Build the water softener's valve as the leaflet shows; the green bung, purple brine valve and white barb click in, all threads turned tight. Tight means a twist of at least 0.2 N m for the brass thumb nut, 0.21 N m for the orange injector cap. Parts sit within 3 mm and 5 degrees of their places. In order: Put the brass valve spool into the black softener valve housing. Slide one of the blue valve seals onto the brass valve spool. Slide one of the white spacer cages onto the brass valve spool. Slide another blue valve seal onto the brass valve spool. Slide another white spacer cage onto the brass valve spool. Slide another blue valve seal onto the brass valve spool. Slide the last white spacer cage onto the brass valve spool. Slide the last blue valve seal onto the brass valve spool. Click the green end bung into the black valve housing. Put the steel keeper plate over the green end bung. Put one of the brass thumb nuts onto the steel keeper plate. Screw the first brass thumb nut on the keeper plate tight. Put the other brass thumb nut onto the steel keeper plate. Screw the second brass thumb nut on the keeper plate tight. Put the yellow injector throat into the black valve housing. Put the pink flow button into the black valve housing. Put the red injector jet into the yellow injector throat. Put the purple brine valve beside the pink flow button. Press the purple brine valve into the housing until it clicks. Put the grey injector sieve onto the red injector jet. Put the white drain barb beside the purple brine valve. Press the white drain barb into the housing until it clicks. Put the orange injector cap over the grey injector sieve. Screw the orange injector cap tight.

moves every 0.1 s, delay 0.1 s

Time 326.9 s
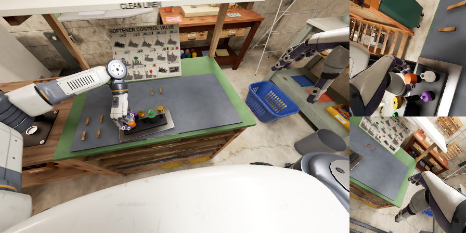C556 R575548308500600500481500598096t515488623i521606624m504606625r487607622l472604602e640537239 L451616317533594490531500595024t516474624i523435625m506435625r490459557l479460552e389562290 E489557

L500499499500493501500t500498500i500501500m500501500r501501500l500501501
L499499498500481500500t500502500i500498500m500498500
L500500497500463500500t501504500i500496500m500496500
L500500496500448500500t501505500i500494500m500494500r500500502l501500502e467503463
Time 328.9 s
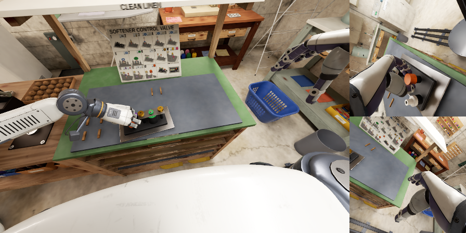C556 R575549308500600500481500598096t515488623i521606624m504606625r487607622l472604602e639537239 L452616316506594534402500519028t515476625i524434625m507432625r490460566l478461560e365561254 E489557

L500500500500502500500t501481495i499510498m499507497r500500497l501499498
L499500501500515500500t502477493i499511497m499508496l501499497
L498500501500535500500t502479494r500500497e509512520
L498500501500550500500t501479494i498511497m500509497r500500497l501500497
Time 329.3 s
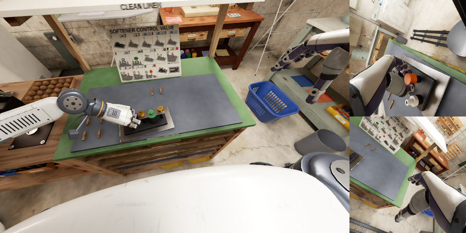C556 R575549308500600500481500598096t515488623i521606624m504606625r487607622l472604602e639537239 L452616316507594533402500522025t515474624i524435625m506434625r490460564l479461558e366561255 E489557

L498500502500558500500t501478493i498512496m500510496r500500497
L498500502499560500500t501475492i498514496m500511496l500500498e529504551
L498500503499562500500t502472490i498515495m500512495r500500497l500500498e534496554
L499500503500562500500t502470489i498515495m500513494l500500498
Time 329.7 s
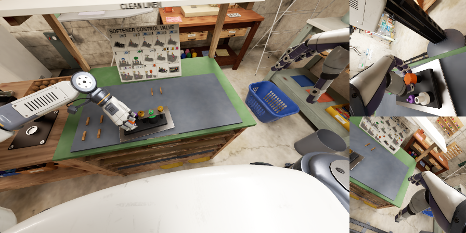C556 R575549308500600500481500598096t515488623i521606624m504606625r487607622l472604602e640537239 L451616316529594519446500584024t516474624i524435625m506435625r490460560l479461555e374565270 E489557

L499500504500562501500m500513495r500499497l500499498e540493548
L500500503500551501500l500499498e534494537
L500499502500530501500
L500500500500510501500
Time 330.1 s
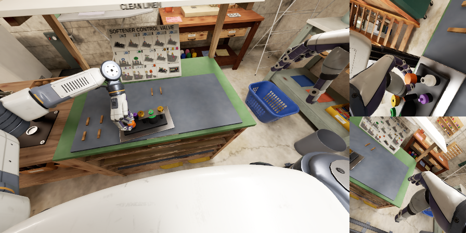C556 R575549308500600500481500598096t515488623i521606624m504606625r487607622l472604602e640537239 L451616317535594495515500599024t516474624i524435625m507435625r490459558l479460553e388563288 E489557

Lt501472490r499499499l500499499
Lt500478493i498512497m499509496
Lt500484496i498508498m499507497r500499499
L500500499500496501500t500494499i499503499m500503499r501500500
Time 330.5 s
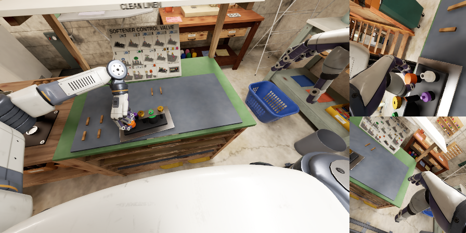C556 R575549308500600500481500598096t515488623i521606624m504606625r487607622l472604602e640537239 L451616317533594489531500595024t516474624i524435625m507435625r490458556l478459551e390563290 E489557

L500500499500489500500t500501500i500499500m501499500l500501501
L500500498500472500500t500502500i501497500m501497500r500501501
L500500496501455500500t501504500i500495500m500495500e470502468
L500500496500444500500t500505500i500494500m500494500r500501504l500500502e463501457
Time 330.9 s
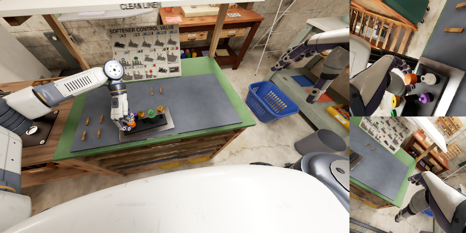C556 R575549308500600500481500598096t515488623i521606624m504606625r487607622l472604602e639537239 L451616317534594495515500599029t515476624i524433625m507433625r491459556l478459552e387564287 E489557

L501500496500441500500t500503500r500501504l501501503e463498452
L502500497500440500500i500498500m500498500r500500507e467497451
L503499498501441500500t500499500l501501505
L503499498501443499500m499500500
